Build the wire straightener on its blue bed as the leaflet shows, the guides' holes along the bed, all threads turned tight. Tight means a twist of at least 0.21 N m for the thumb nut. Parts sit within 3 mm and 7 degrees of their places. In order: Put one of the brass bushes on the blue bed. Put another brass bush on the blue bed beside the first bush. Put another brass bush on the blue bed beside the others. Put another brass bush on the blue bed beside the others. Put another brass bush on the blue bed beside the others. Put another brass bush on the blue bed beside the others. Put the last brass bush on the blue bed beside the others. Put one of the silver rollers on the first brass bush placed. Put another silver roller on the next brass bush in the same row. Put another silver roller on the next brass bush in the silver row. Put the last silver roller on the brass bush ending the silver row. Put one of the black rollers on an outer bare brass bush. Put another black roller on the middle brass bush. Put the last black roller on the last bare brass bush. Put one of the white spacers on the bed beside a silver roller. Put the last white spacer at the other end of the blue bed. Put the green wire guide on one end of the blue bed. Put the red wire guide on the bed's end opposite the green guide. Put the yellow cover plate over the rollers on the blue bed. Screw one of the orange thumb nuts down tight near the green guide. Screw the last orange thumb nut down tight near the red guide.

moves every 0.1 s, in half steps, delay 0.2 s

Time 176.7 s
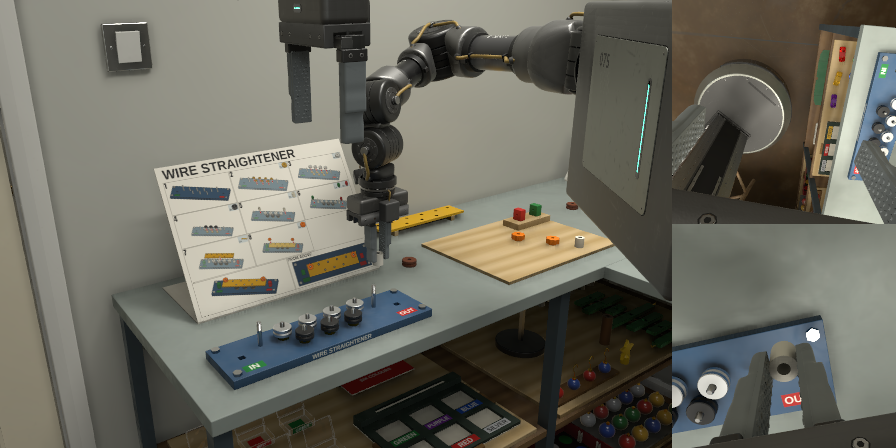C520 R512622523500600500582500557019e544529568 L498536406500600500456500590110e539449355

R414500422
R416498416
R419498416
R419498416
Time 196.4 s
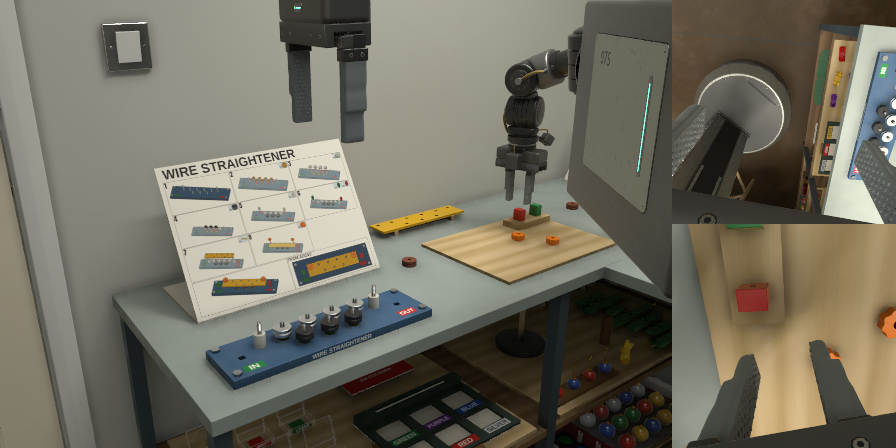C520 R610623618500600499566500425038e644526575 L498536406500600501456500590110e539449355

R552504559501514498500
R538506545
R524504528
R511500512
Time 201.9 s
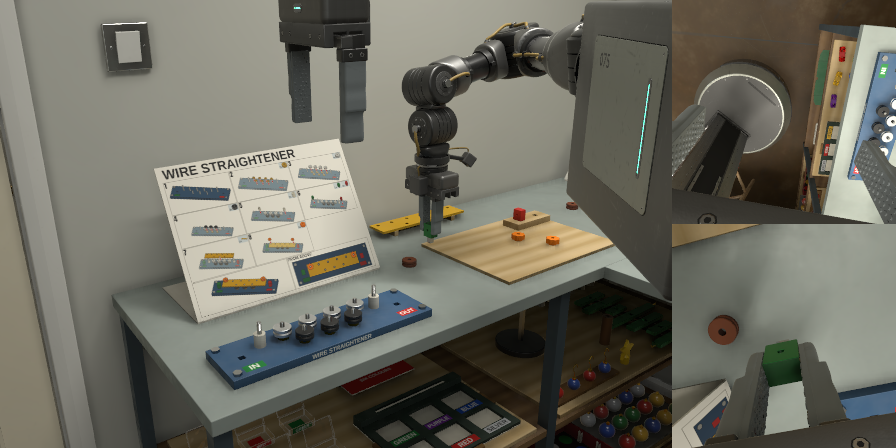C520 R541618550500600500557500418023e586531585 L498536406500600500456500590110e539449355

R418500415499498502500e372484460
R419498416e377470451
R418498418e380470441 Le497498500
R416498416e388478434
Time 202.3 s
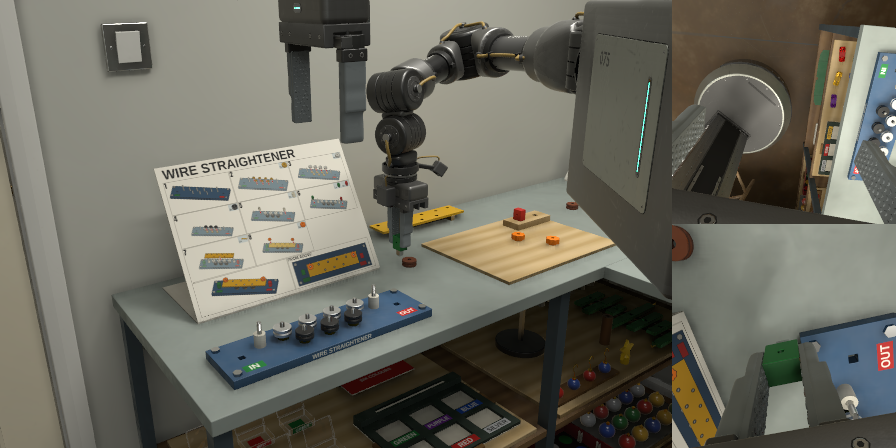C520 R524618533500600500557500418023e559529577 L498536406500600500456500590110e539449355

R418500418e396474428
R418498418e402476420
R418498418
R419500416
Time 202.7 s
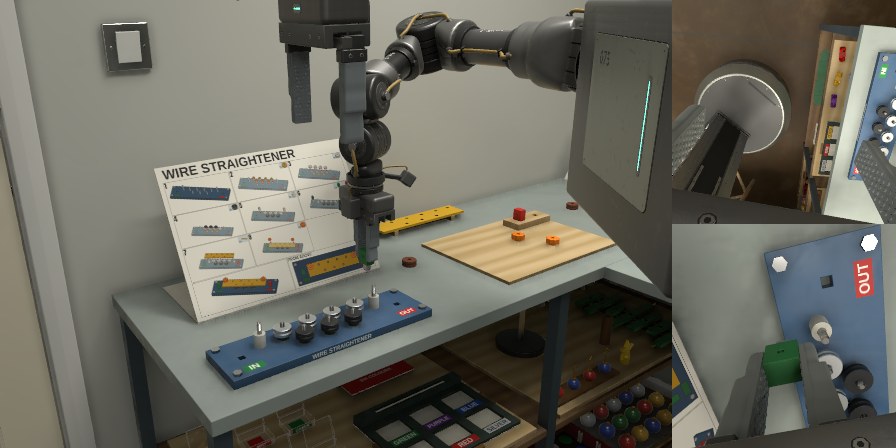C520 R507618516500600500557500418023e537524562 L498536406500600500456500590110e539449355

R418500415
R418498418
R418498415
R419498416
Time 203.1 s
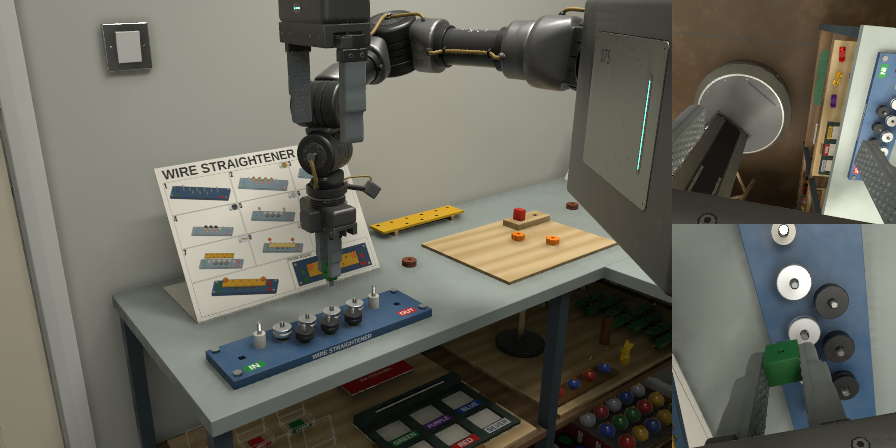C520 R490618499500600500557500418023e522524545 L498536406500600500456500590110e539449355

R419500416e450502395
R419502419e456502394
R421504420e461506391
R432514432
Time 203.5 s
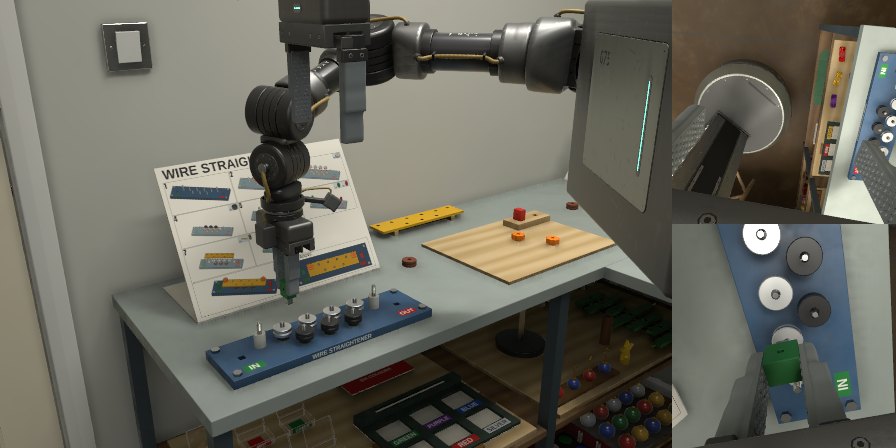C520 R473619482500600500557500418023e511525523 L498536406500600500456500590110e539450355

R444528445
R461532462
R475528477
R486516488
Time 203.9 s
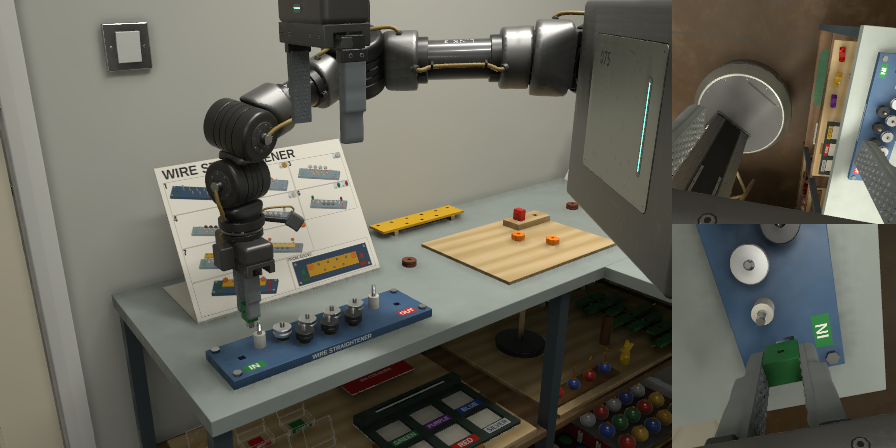C520 R461623470500600500557500418023e506530505 L498536405500600500456500590110e539449355

R495506496
hold
hold
R502514501
R499528502
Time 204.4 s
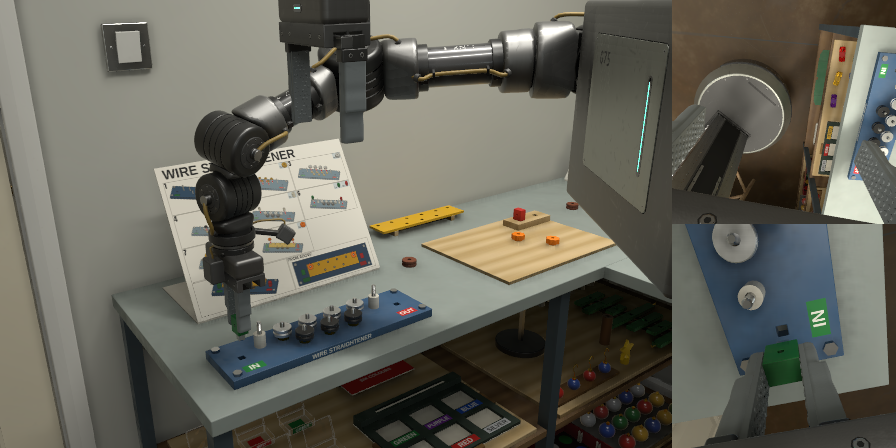C520 R459625469500600500557500418023e506532501 L498536406500600500456500590110e539449355

R499536502
R499534502500502500500
R500530500
R500524500
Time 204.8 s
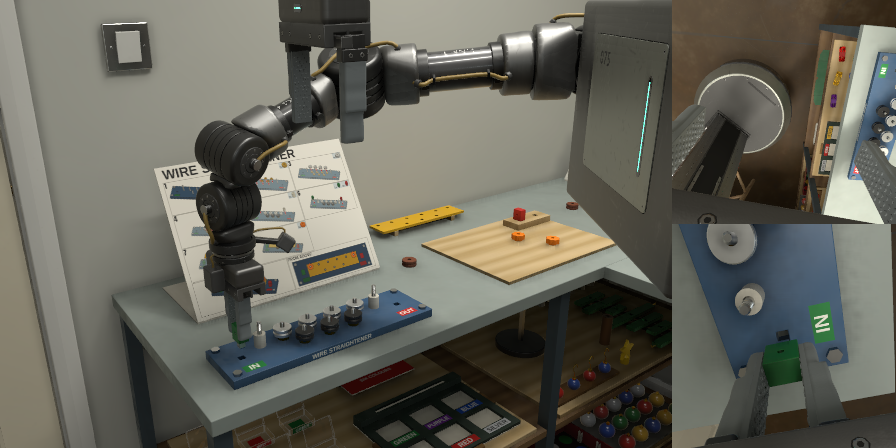C520 R459631469500600500557500418023e506536500 L498536406500600500456500590110e539449355

R500522500
R502518501
R500512500
hold
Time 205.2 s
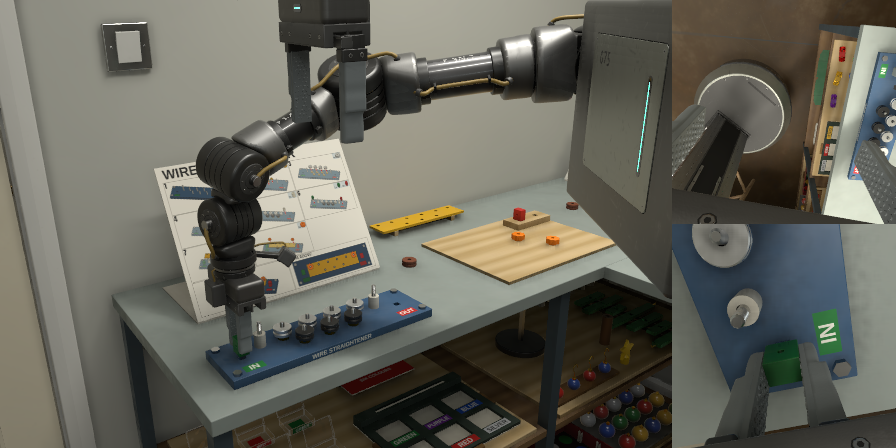C520 R459636469500600500557500418023e506540498 L498536406500600500456500590110e539449355

hold
hold
R502500501500500500510
R502500501500500500509
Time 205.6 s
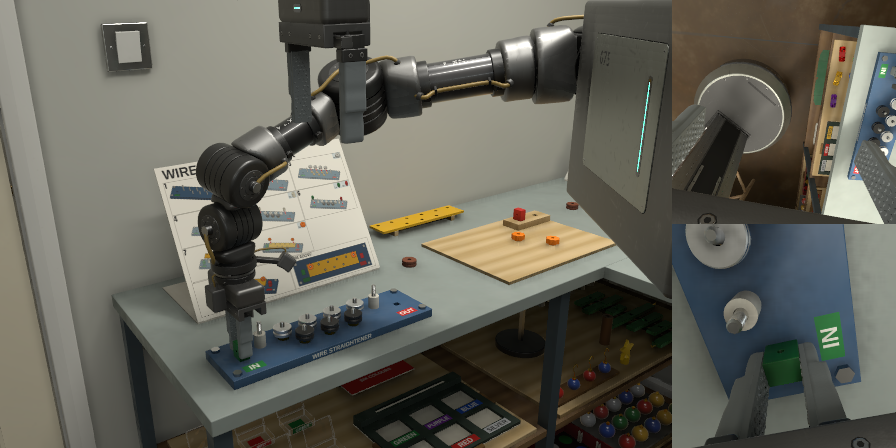C520 R459637469500600500557500418023e506540498 L498536406500600500456500590110e539449355

hold
hold
R500496500
R500482500
R500464500
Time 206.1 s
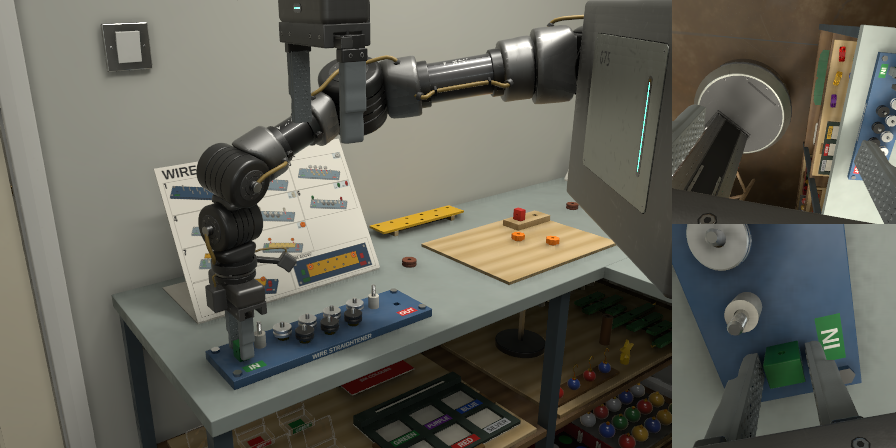C520 R459637469500600500557500418032e506540498 L498536406500600500456500590110e539449355

R500444500
R506436505500500500506
R526446525e503452555
R550466550
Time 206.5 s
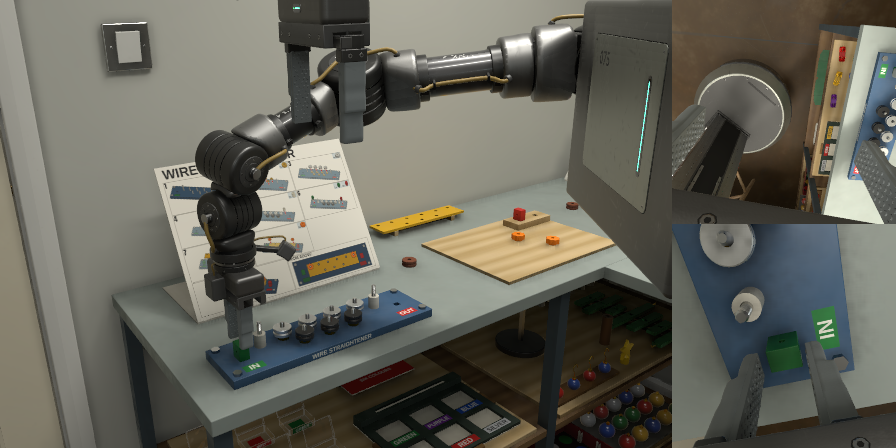C520 R459629469500600500557500418032e506533502 L498536406500600500456500590110e539449355

R568484571
R578496584
R583500588
R584500587
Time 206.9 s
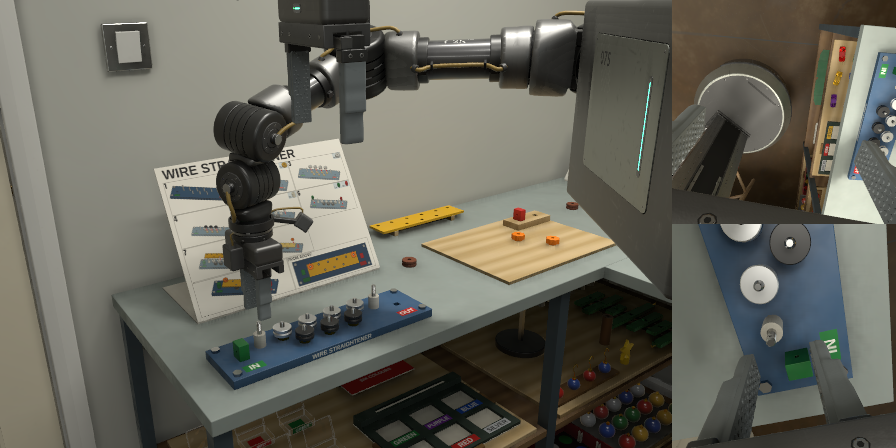C520 R470622480499600500557500418038e510528522 L498536405500600501456500590110e539449355

R582500582e551490598 Le500500500
R584500584
R585500585
R582500585
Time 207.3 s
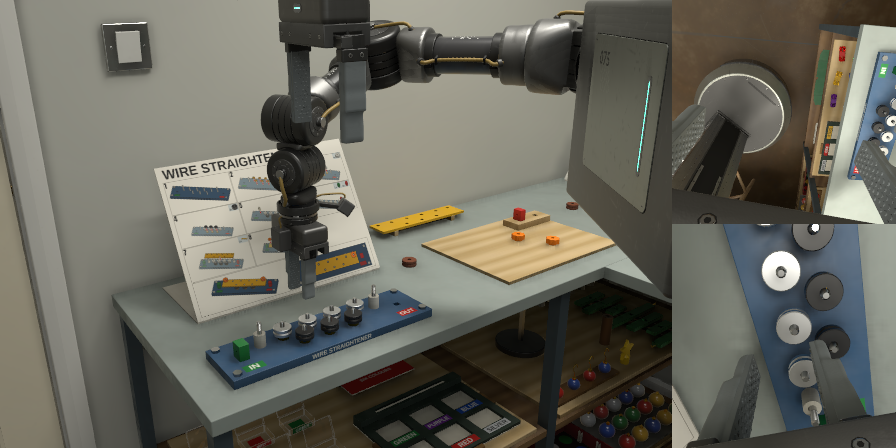C520 R487623497499600500557500418038e521527544 L498536406500600501456500590110e539449355

R582500585
R582500585
R581500584
R582502585e594498572
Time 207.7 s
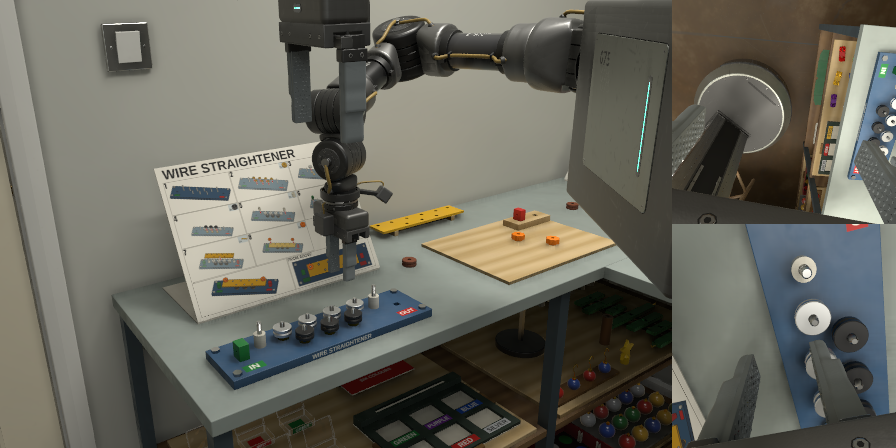C520 R504622515499600500557500418038e537527562 L498536406500600500456500590110e539449355

R582500585e599496565
R582500585e607498562
R582500585
R585500585
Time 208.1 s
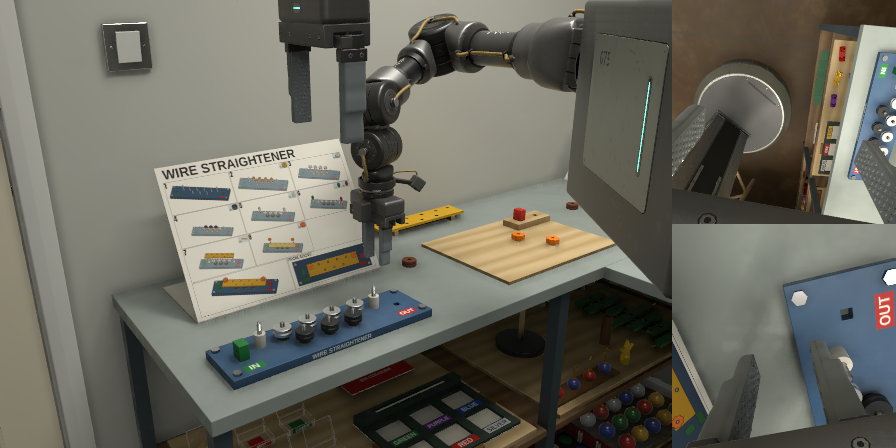C520 R520622532499600500557500418038e557527576 L498536406500600501456500590110e539449355

R582500585
R582500585
R582500585
R582500585
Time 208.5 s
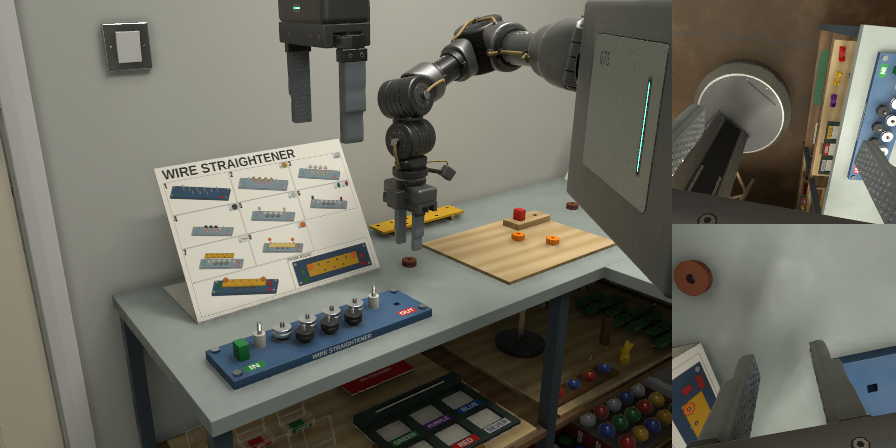C520 R537623549500600499557500418038e584529585 L498536406500600501456500590110e539449355

R581500584
R582500582
R584500584
R582500585e595486486
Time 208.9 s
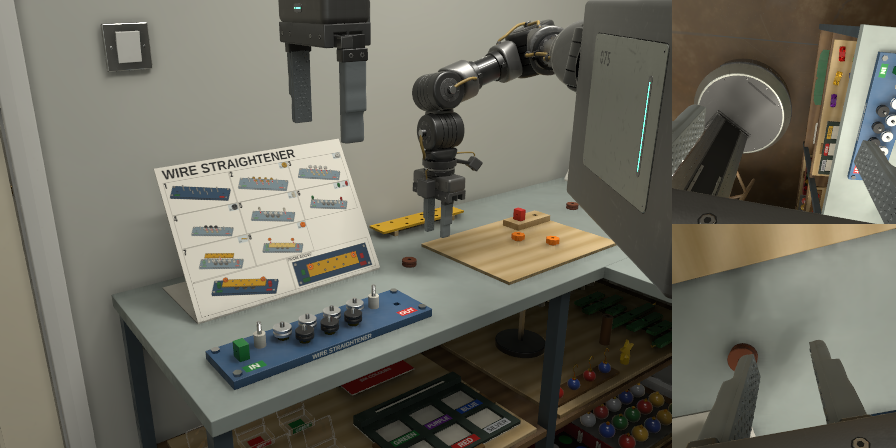C520 R554623567500600499557500418038e610532585 L498536406500600501456500590110e539449355

R582500585e581474485
R581500587
R580500585
R582500585
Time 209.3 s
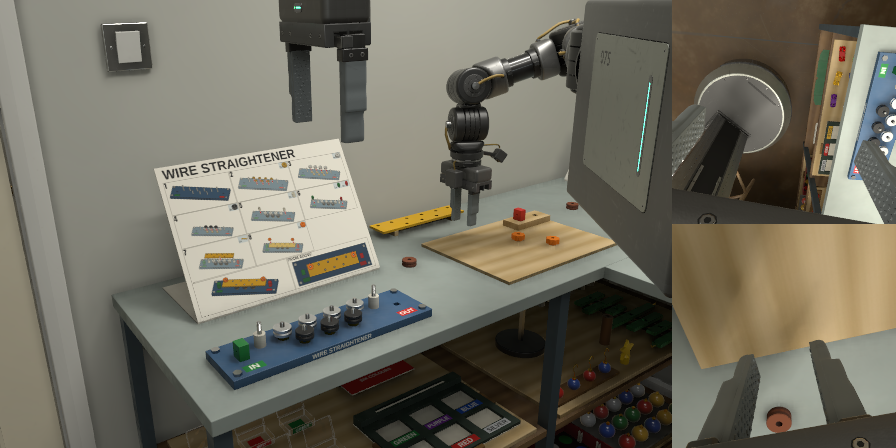C520 R571623584500600499557499418038e628529582 L498536406500600501456500590110e539449355

R582500585e551496483
R582500585
R581500584
R582500582
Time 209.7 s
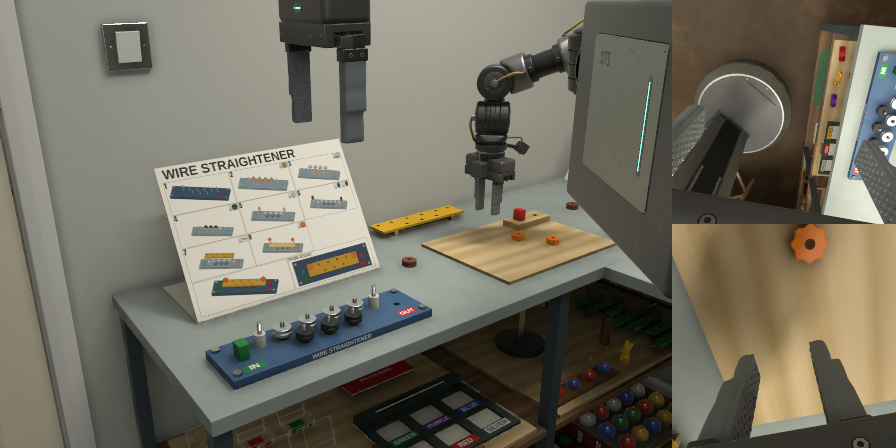C520 R588623601500600499557500418038e638527578 L498536406500600501456500590110e539449355

R575502576
R567504567
R548504551
R534504537
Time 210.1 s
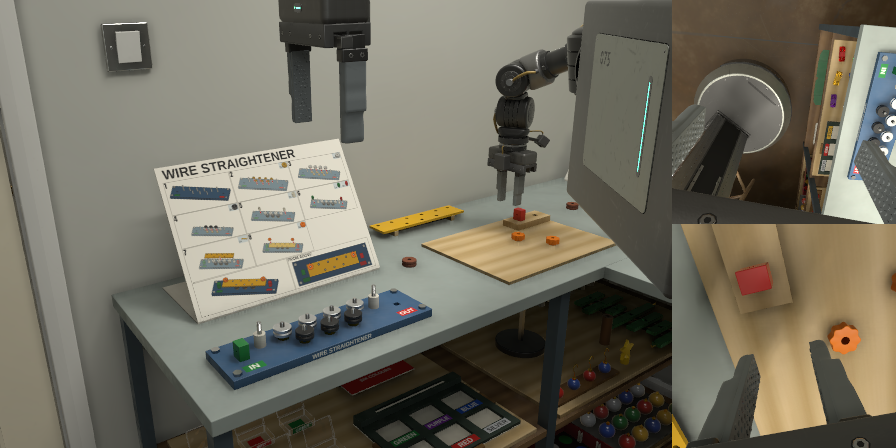C520 R604623617500600499557499418038e640525577 L498536406500600501456500590110e539449355

R517502520
hold
R500500500
hold
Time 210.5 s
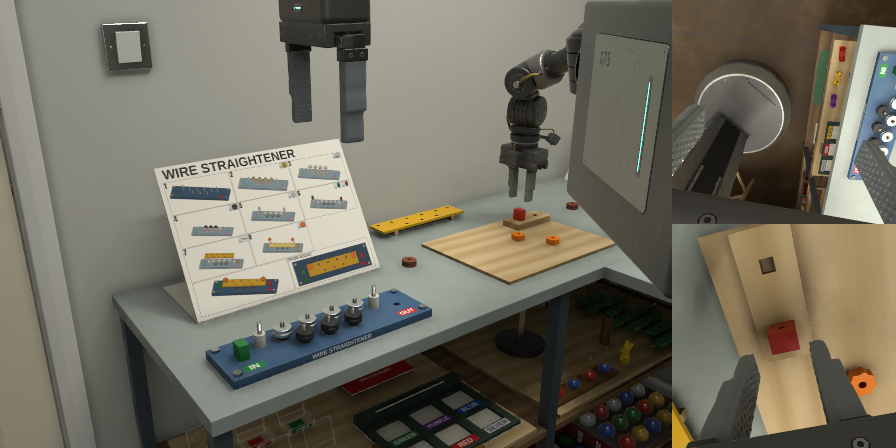C520 R610624624500600499557500418038e638525578 L498536406500600500456500590110e539449355

hold
R501516498
R500534497e496522502 Le499500502
R498546499
R500548500
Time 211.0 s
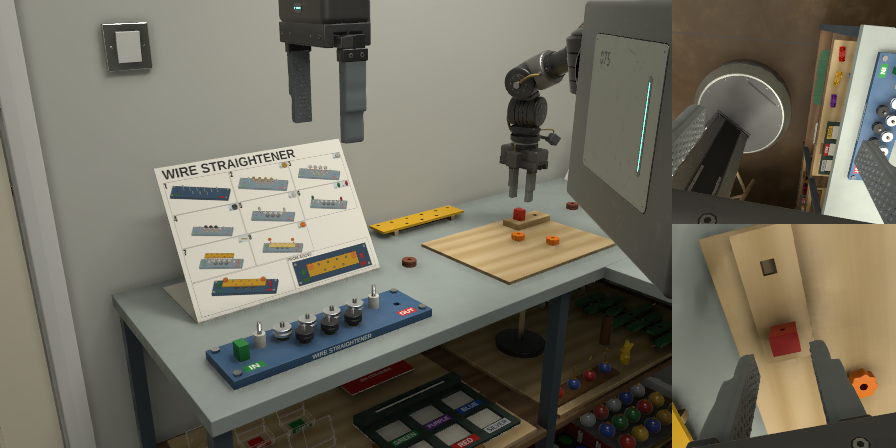C520 R611626624500600500557500418038e638527578 L498536406500600500456500590110e539449355

R501536498
R500520500
hold
hold
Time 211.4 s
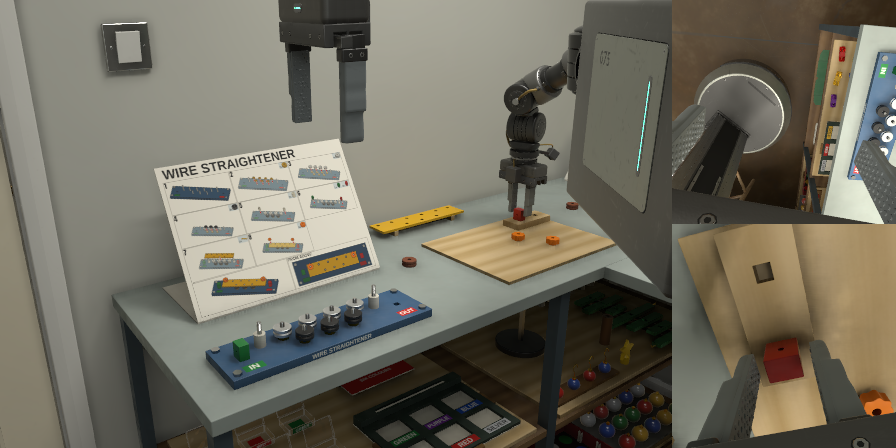C520 R610634624500600499557500418038e636531579 L498536406500600500456500590110e539449355

hold
R501500498500498500475
hold
hold
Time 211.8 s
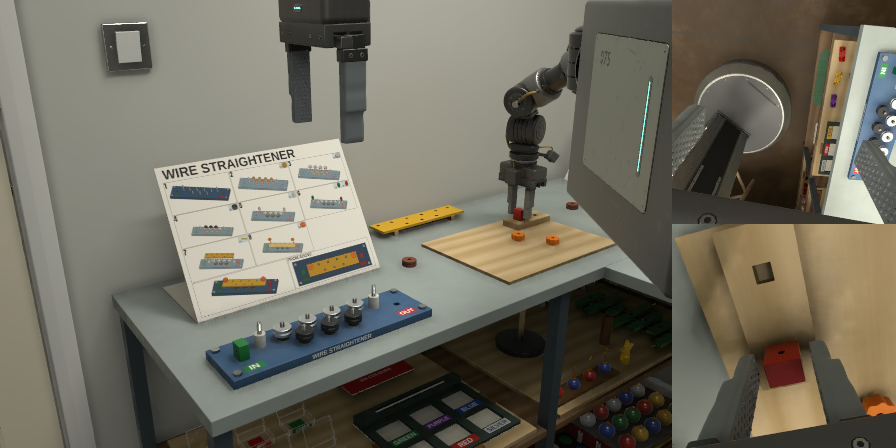C520 R610635624500600500557500418036e636531579 L498536406500600500456500590110e539449355

hold
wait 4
R500486500
R500472500
R500450500
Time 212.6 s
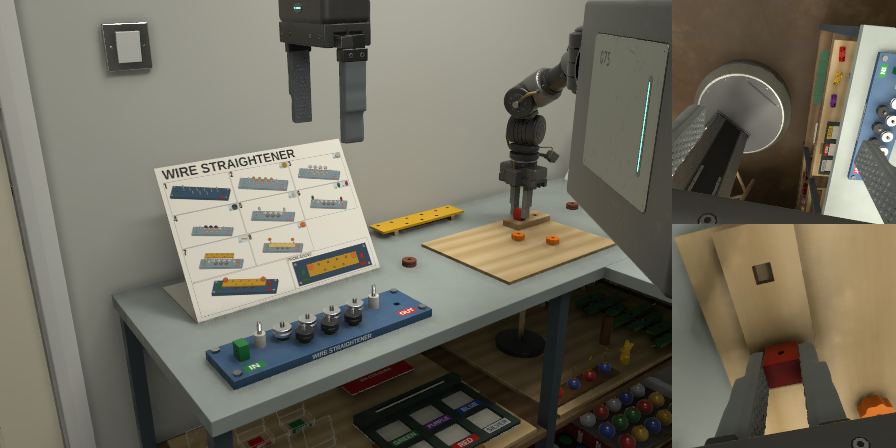C520 R611635624500600500557500418023e636530579 L498536406500600500456500590110e539449355

R495436496
R486436480
R471444460
R450464435e526494488
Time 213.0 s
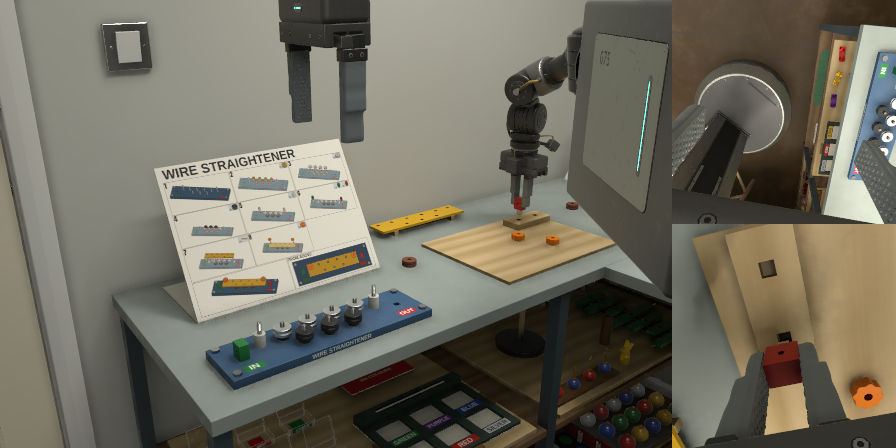C520 R610624623500600500557500418023e640525577 L498536406500600500456500590110e539449355

R436482417500500500500e511494493
R427496407e497492500
R427500404
R425500403
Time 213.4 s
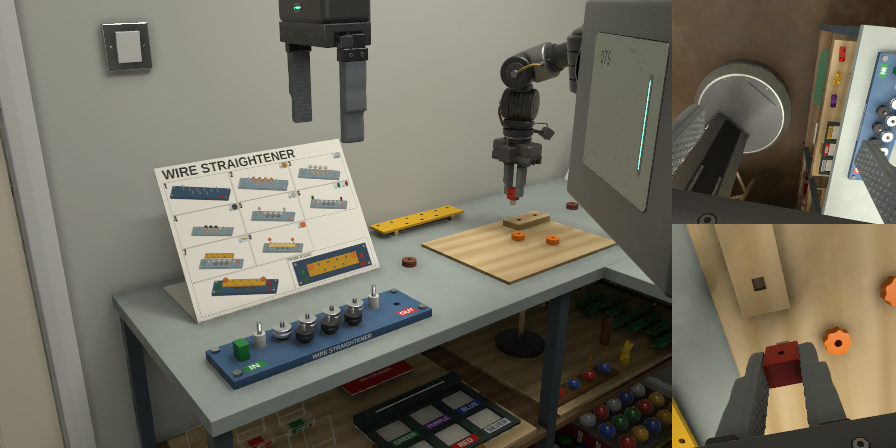C520 R600618610500600501557500418023e643522576 L498536406500600500456500590110e539449355

R427500404
R427500404
R425500406e441500523
R427500404e427500525
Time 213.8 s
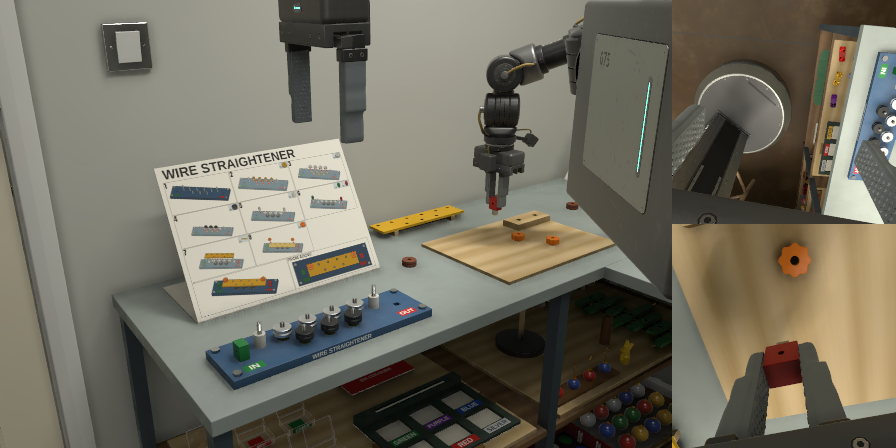C520 R585618590500600501557501418023e637523579 L498536406500600500456500590110e539449355

R427500404e421510525
R427500404
R425498406
R427500404
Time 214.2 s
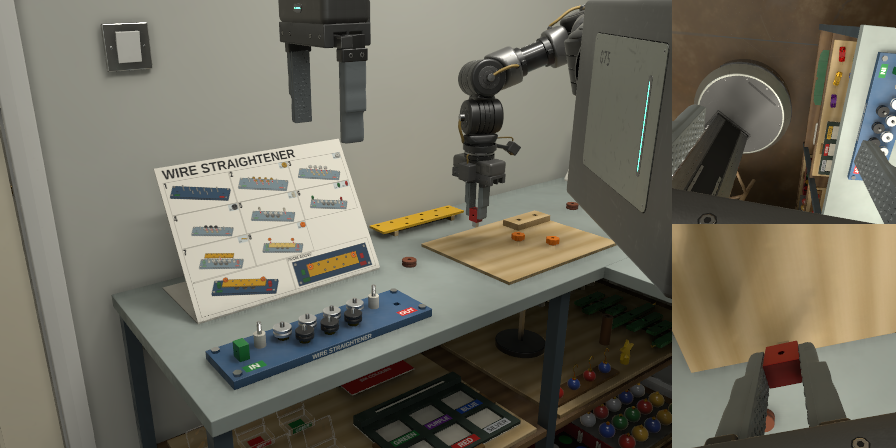C520 R569618571500600500557500418023e621525584 L498536406500600500456500590110e539449355

R428500405
R427500404
R427500404
R427500404e353516478
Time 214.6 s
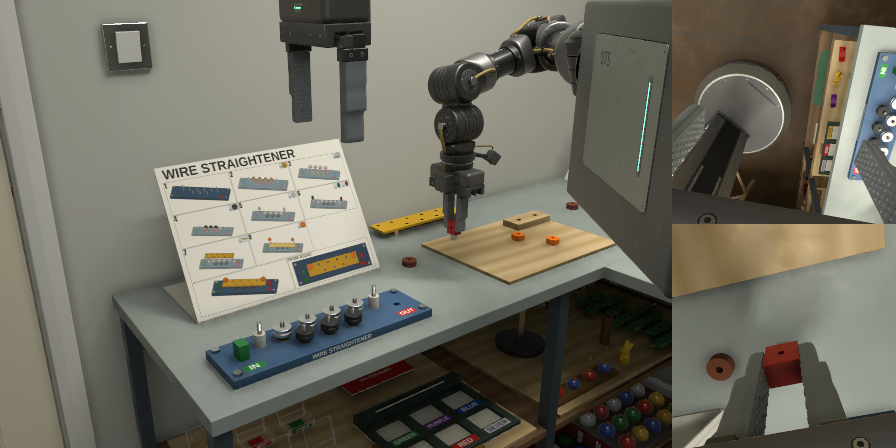C520 R554618552500600500557500418023e596531586 L498536406500600500456500590110e539449355

R427500404e351500466
R425500406e348480453
R430504407e354476440
R439514420e380474441 Le503502500
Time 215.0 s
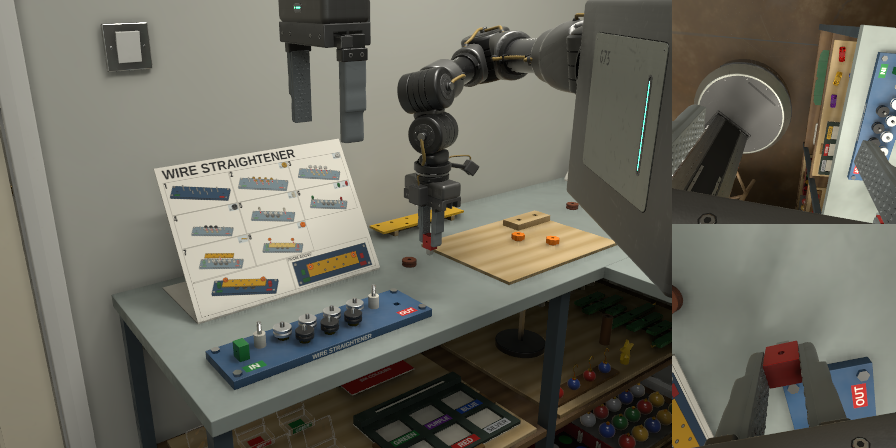C520 R539618532500600500557500418023e565532579 L498536406500600500456500590110e539449355

R452524436e407486445
R465532455
R478528471
R487518484
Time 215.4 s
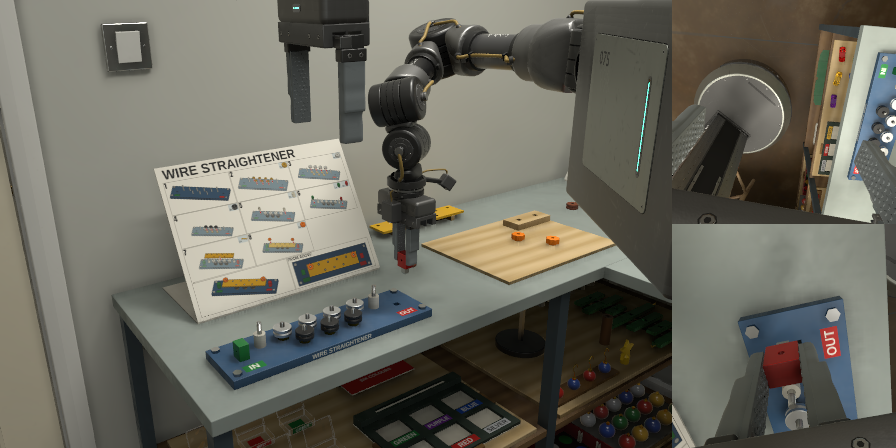C520 R527622517500600501557500418023e545529568 L498536405500600501456500590110e539449355

hold
hold
hold
hold
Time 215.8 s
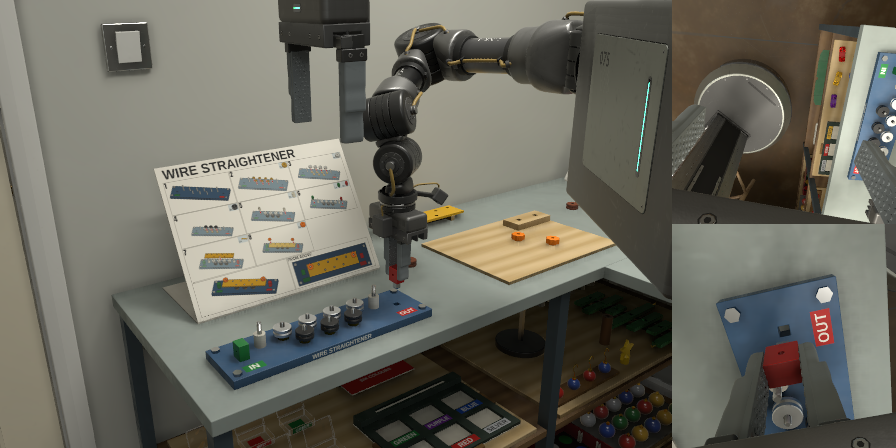C520 R525625514500600500557500418023e542531566 L498536406500600500456500590110e539449355

R502514501
R502528501
R500536500500502500500
R500534500
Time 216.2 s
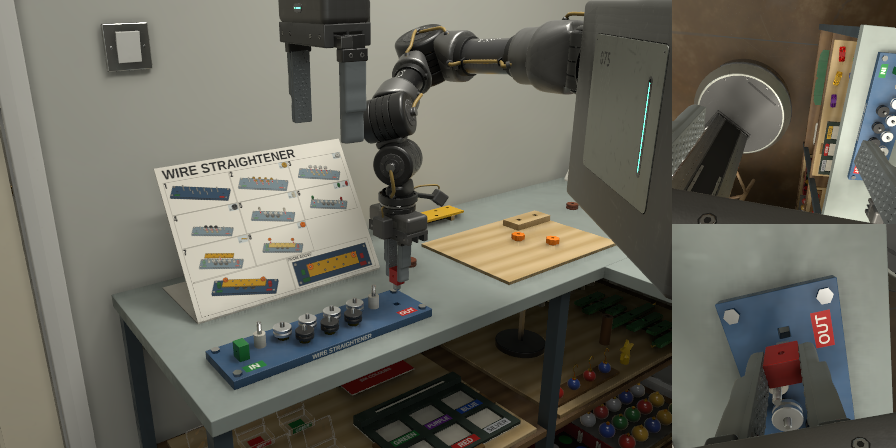C520 R525628515500600500557500418023e542533566 L498536406500600500456500590110e539449355

R501530498
R501524498
R500520500
R502520501
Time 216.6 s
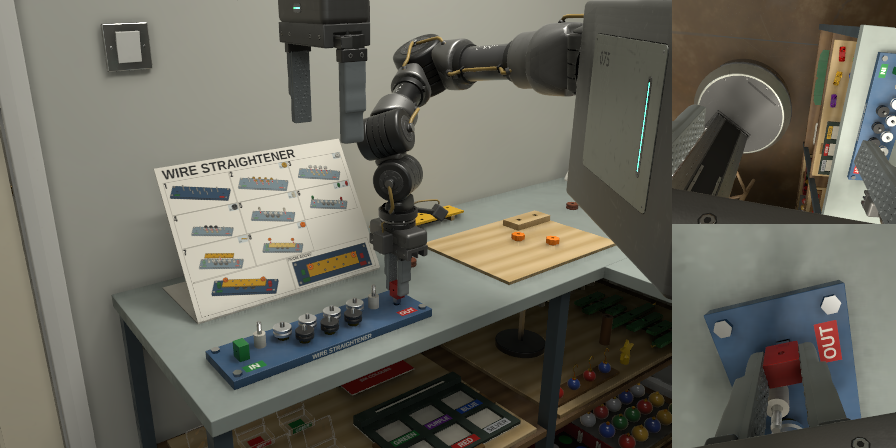C520 R525634514500600500557500418023e542537566 L498536406500600500456500590110e539449355

hold
hold
hold
R501500498500500500510
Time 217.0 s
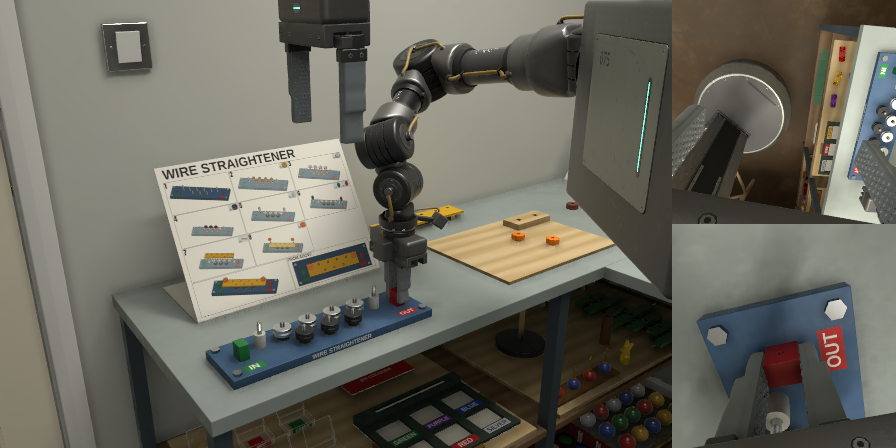C520 R525637514500600500557500418023e542539566 L498536406500600500456500590110e539449355

R501500498500500500509
hold
hold
R500496500
R500482500
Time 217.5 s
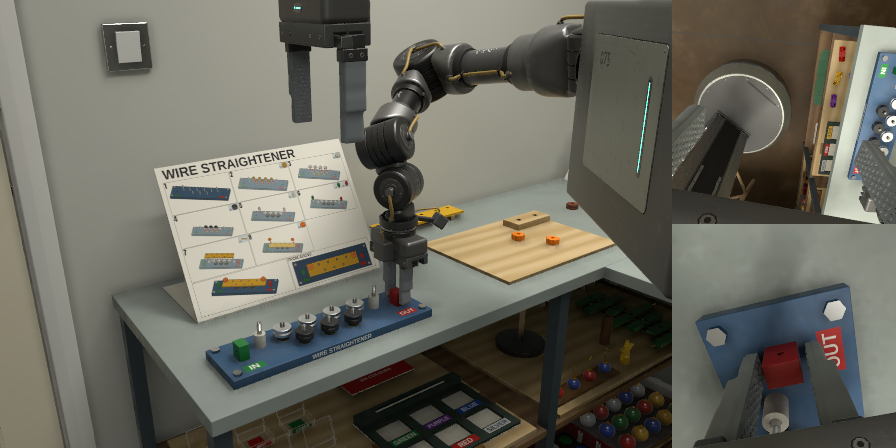C520 R525637514500600500557500418032e542539566 L498536406500600500456500590110e539449355

R500464500
R499444502
R501434508501500498540e507450511
R507444535501500498540
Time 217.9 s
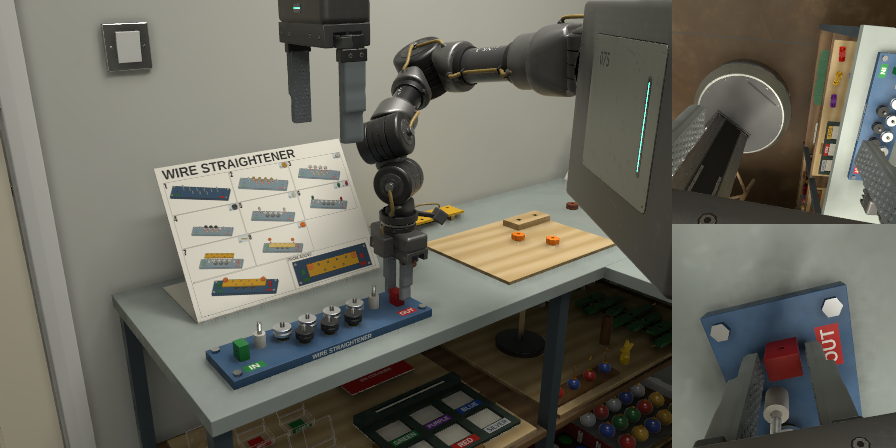C520 R525632514500600500557500418032e543535566 L498536406500600500456500590110e539449355

R514464564500500500540
R519484595500500500529
R521496612
R523500619
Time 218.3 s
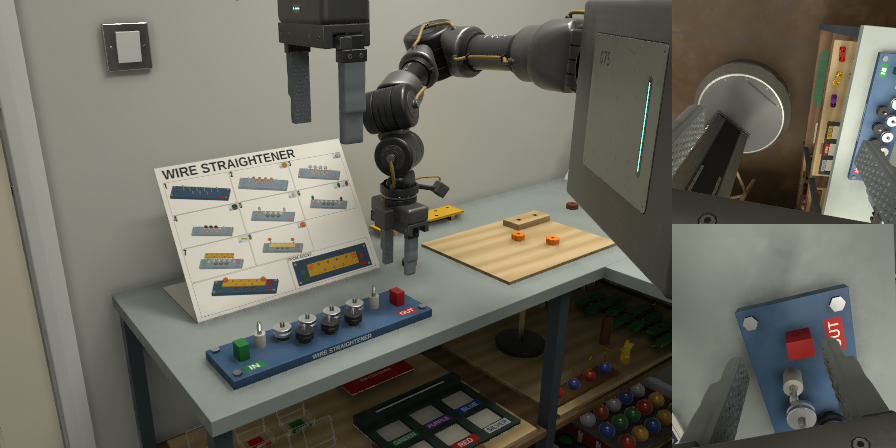C520 R527622523500600500557500418069e554529574 L497536405500600501456500590110e539449355

R523500616
R523500616
R523500619
R523500619
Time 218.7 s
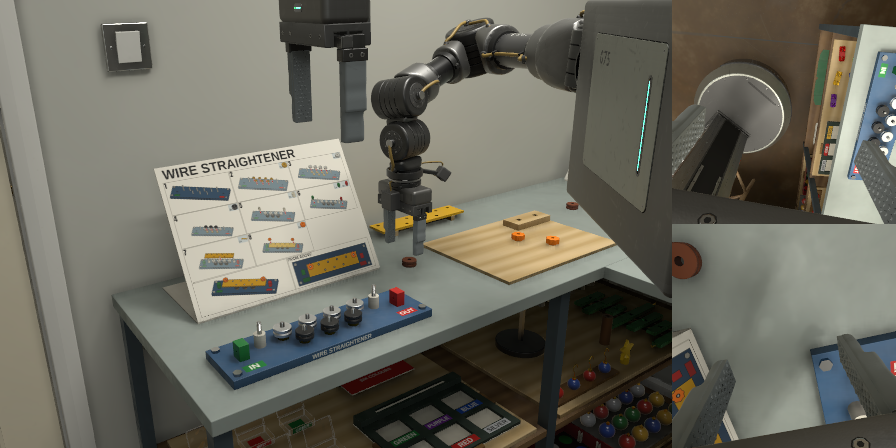C520 R532622547500600500557500418076e577529583 L498536406500600500456500590110e539449355

R523500619
R524500617
R523500616
R521500617
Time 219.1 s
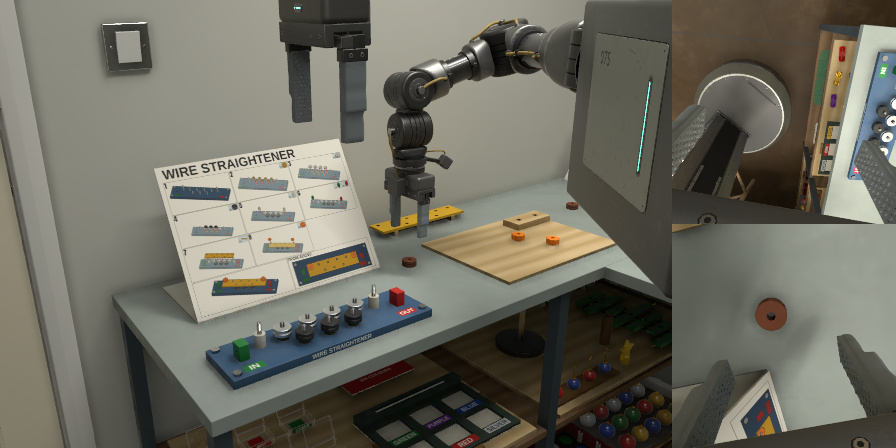C520 R536622571500600500557500418076e592530586 L498536406500600500456500590110e539449355

R521500617
R521500617
R521500617
R523500619
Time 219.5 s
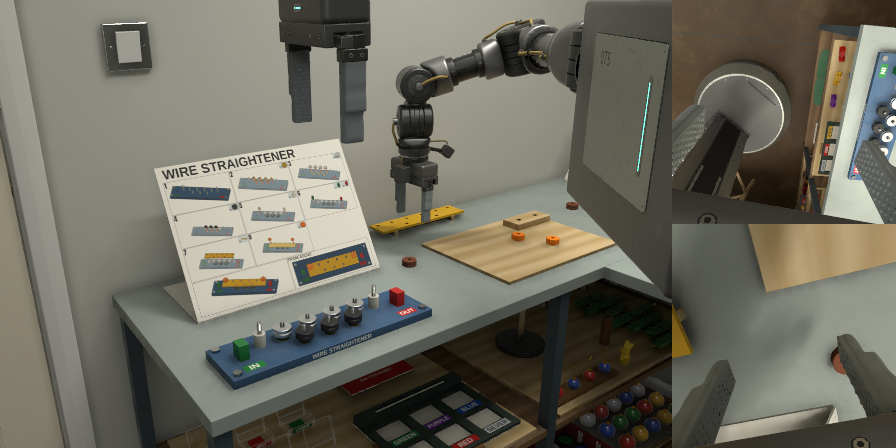C520 R541622595500600500557500418076e596530586 L498536406500600501456500590110e539449355

R523500616
R518502606e450500497
R515504594e440500494
R509504573
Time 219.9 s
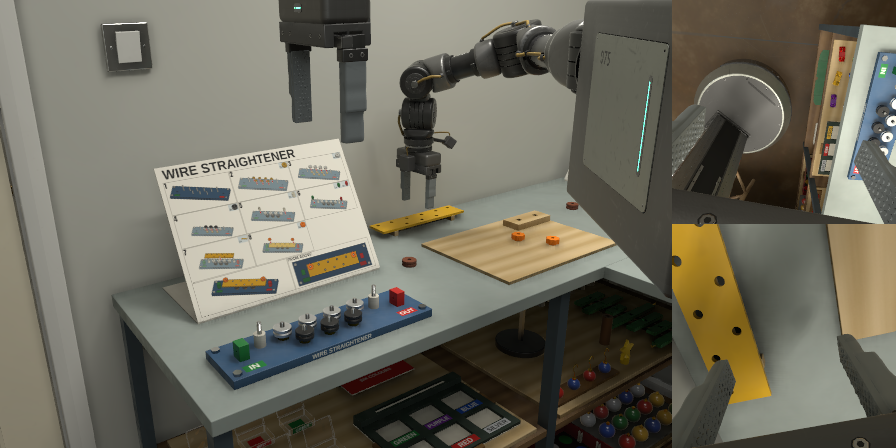C520 R546622619500600499557500418076e590531586 L498536406500600500456500590110e539449355

R507504550
R504504527
hold
hold
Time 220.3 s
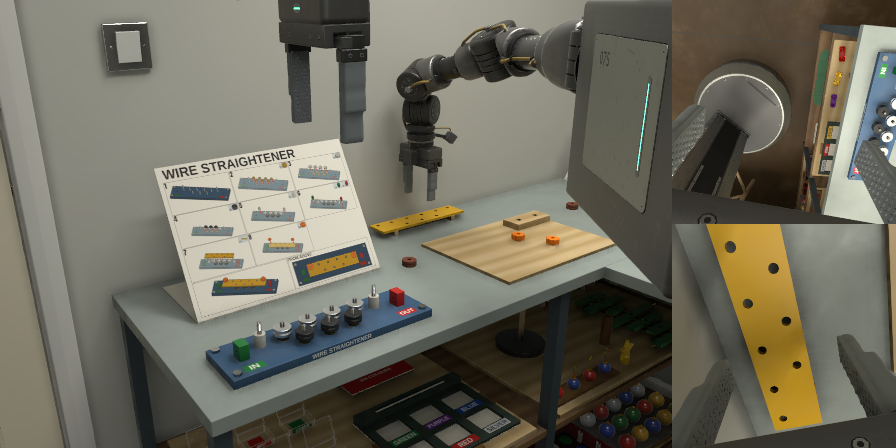C520 R549623632500600500557500418076e581532584 L498536406500600500456500590110e539449355

hold
hold
hold
R497498500
hold
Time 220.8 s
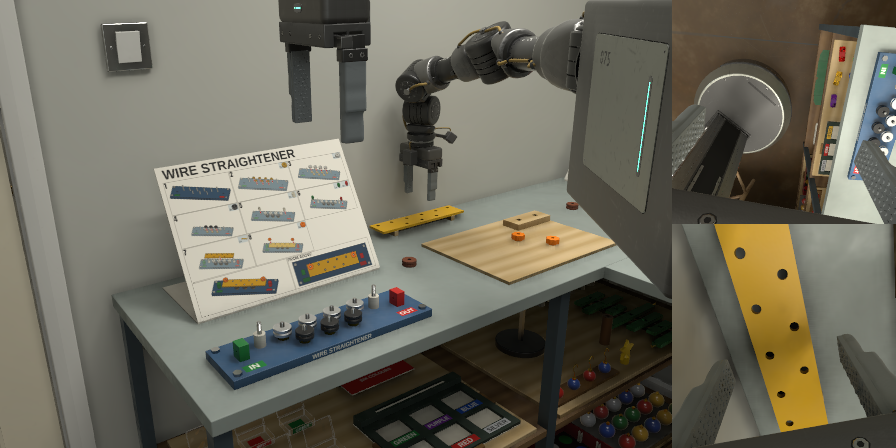C520 R549623633500600500557500418076e580532584 L498536406500600500456500590110e539449355

R498498499
hold
hold
hold
R500514500
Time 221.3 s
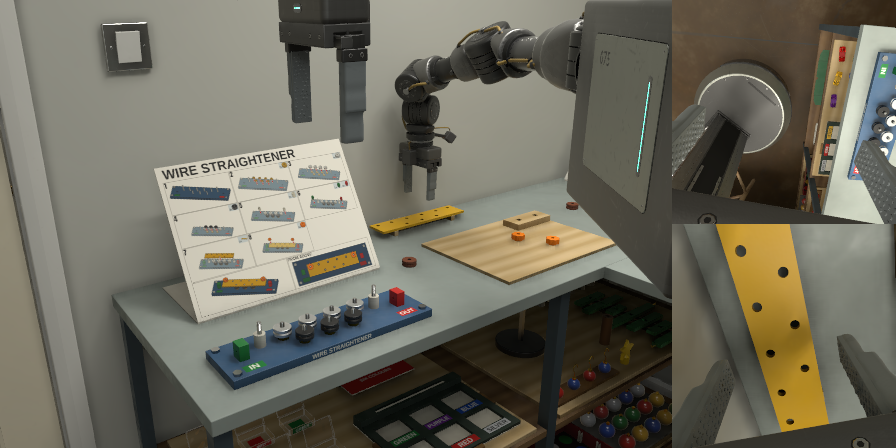C520 R548623633500600500557500418076e580532584 L498536406500600500456500590110e539449355

R500530503
R499548504
R498560506
R499558504
R499546502
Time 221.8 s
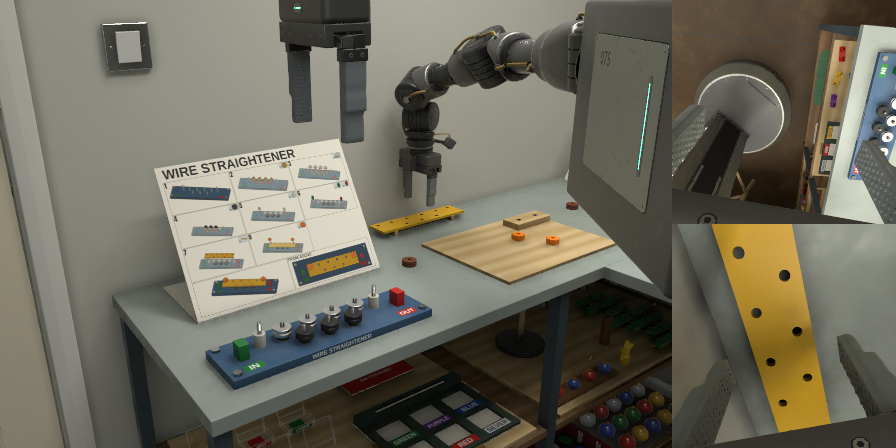C520 R548630634500600500557500418076e576537583 L498536406500600501456500590110e539449355

R500530500
R500516500
hold
hold
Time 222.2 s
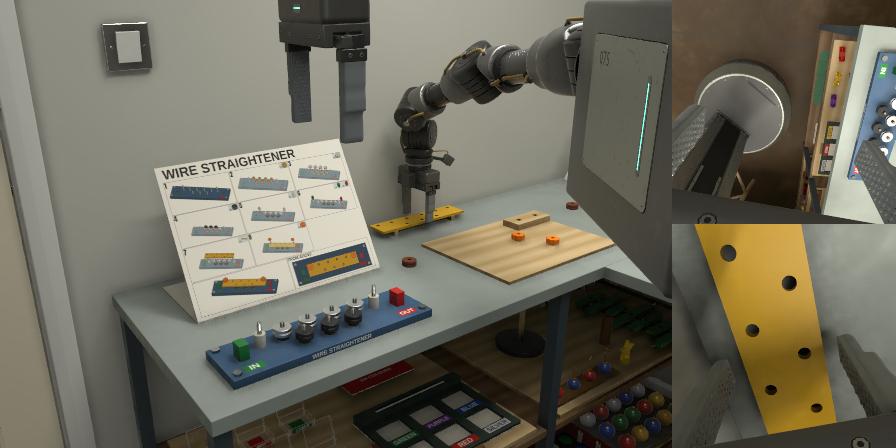C520 R548639634500600500557500418076e573542581 L498536406500600500456500590110e539449355

hold
R500500500500500500471
hold
hold
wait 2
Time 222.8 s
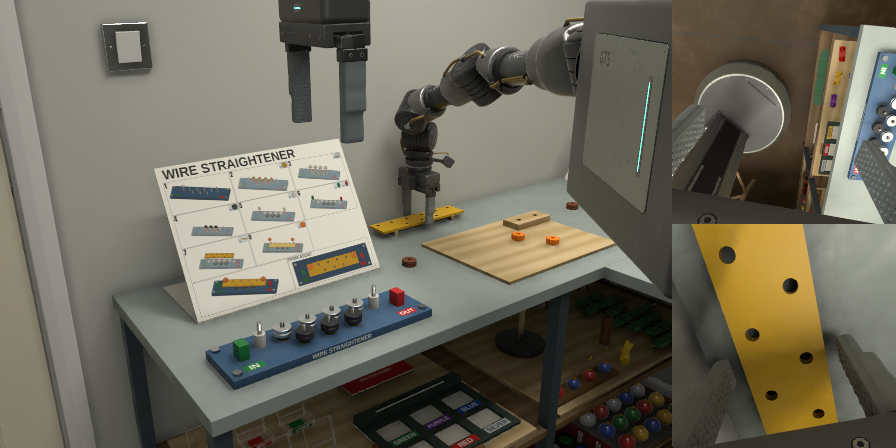C520 R548640634500600500557500418061e573543581 L498536406500600500456500590110e539449355

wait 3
R500482500
R501462498
R501436496
R505420488
